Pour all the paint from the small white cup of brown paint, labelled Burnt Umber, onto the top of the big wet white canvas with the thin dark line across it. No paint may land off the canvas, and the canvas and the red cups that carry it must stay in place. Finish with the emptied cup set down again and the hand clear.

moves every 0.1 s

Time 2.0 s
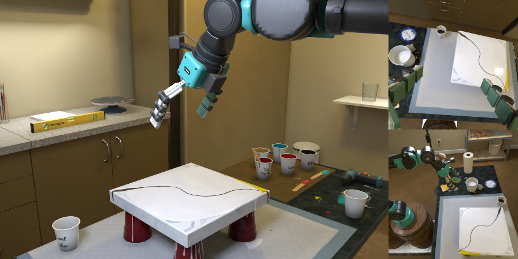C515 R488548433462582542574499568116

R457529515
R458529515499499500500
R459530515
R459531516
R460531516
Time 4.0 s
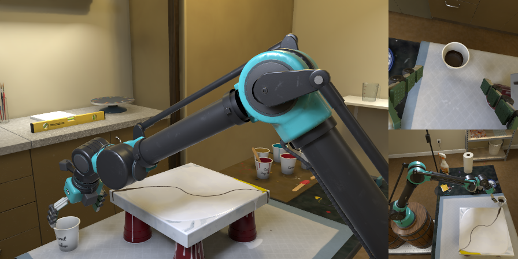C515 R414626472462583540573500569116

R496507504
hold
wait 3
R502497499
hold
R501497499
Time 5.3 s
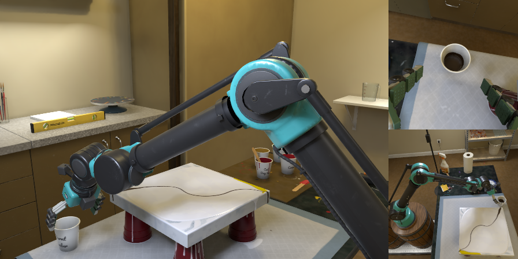C515 R412629475462583540573500569116

R485521515500500500495
R484526516
R486526514500500500478
R489523512
R491519509500500500476
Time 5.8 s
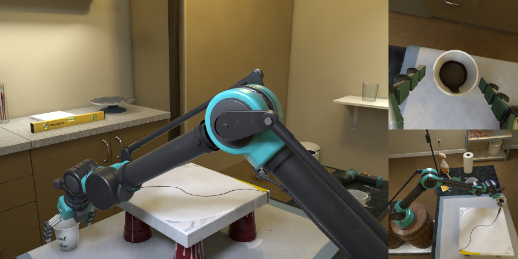C515 R403644483462583540573500569103

R494512506
R496506503
R499502501
hold
hold
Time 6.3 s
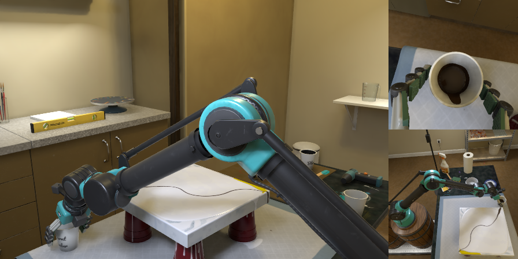C515 R402647485462583540573500569092

R500497500500500501472
hold
R501498499
hold
hold
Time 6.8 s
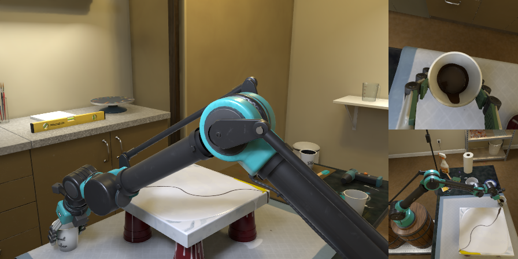C515 R402647485461583540573500569069

hold
hold
hold
hold
hold
R500494500
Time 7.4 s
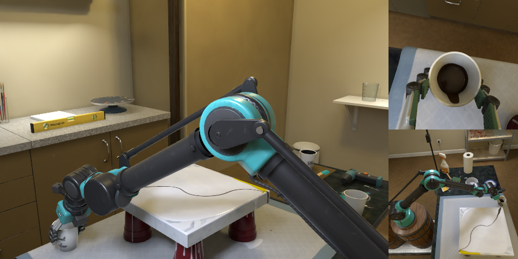C515 R402647485461583540573500569067

R500487499
R501473498
R503461497
R508453498501502500500
R513450499501505500500
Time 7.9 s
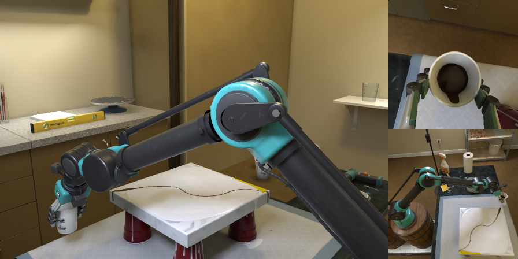C515 R403632484462583541573500568067

R520450499500508500500
R527452500500510501500
R534457502501512501500
R539462502501514500500
R543467503500516499500
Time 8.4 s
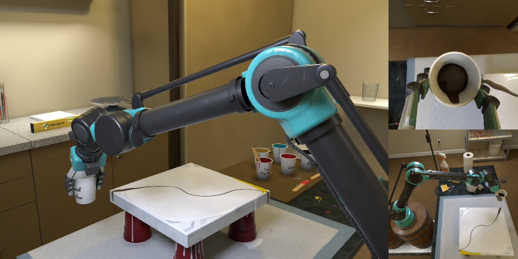C515 R419608484471583548585501552067

R546471503500516499500
R548476504501516500500
R550480505500517500500
R552485505497516501500
R552488504495515503500
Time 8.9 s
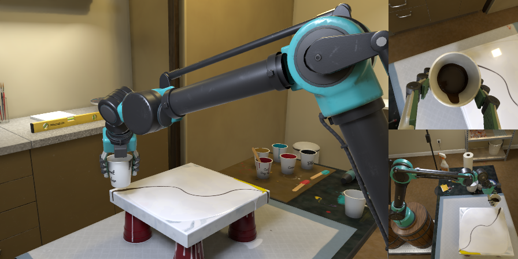C515 R448596486486584552598503521067

R552492504492513505500
R550496503489510507500
R547499503487507509500
R543501502486504510500
R538502501486502510500
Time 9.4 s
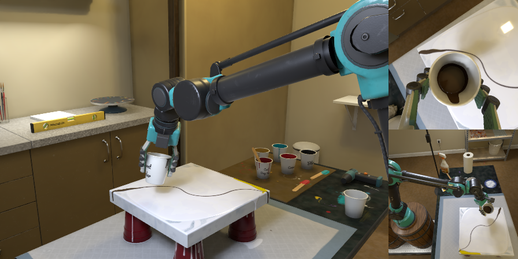C515 R474595488478591535597522504067

R532503500488501510500
R523503500491500508500
R515501500493500505500
R507500500
R502499499
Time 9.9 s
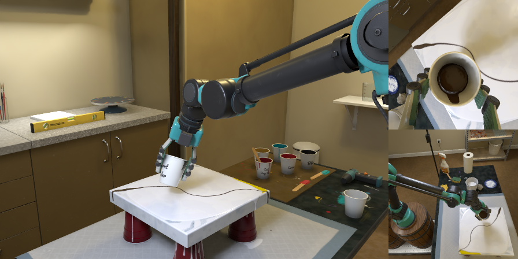C515 R483597488468592523594533500067

hold
hold
hold
hold
hold
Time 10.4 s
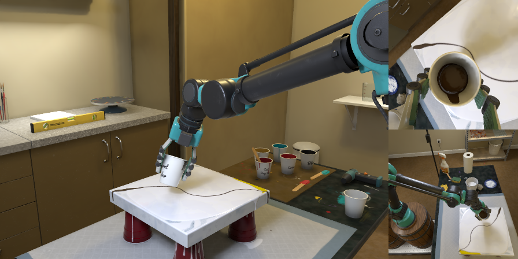C515 R483597488468592523594533500067

hold
hold
hold
hold
hold
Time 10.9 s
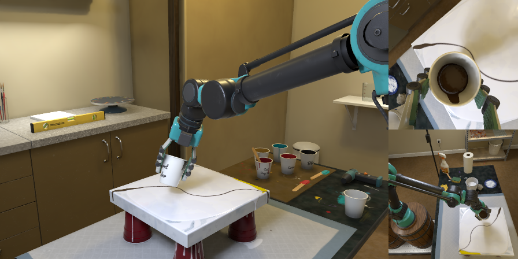C515 R483597488468592523594533500067

hold
hold
hold
hold
R499499499
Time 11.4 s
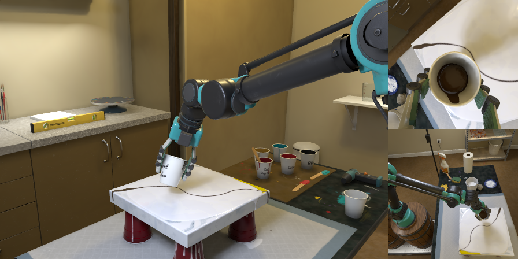C515 R483597488468592523594533500067

hold
hold
R501498498
hold
hold
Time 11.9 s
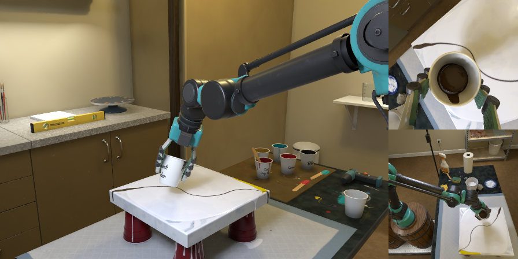C515 R483597487468592523594533500067

hold
hold
hold
hold
hold
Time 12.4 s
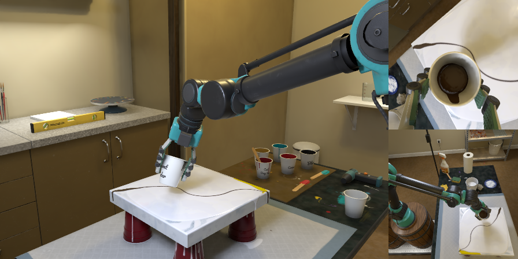C515 R482597487468592523594533500067

hold
hold
hold
hold
hold
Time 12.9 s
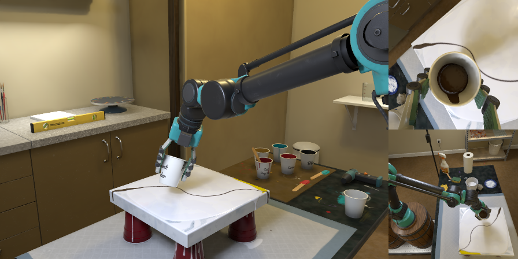C515 R482597487468592523594533500067

hold
hold
hold
hold
hold
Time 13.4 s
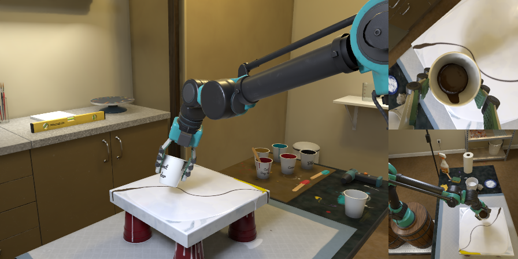C515 R482597487468592523594533500067

hold
hold
hold
hold
hold
